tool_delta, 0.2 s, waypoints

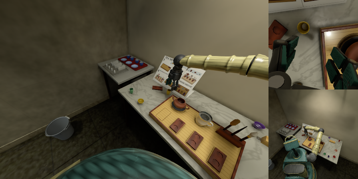R 324 506 605, 0 100 -2, 24 -1 -97, 72. Base. Camera 654, 0 67 74, 100 0 0

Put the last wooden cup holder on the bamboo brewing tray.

R488445526502501518500 B500500500
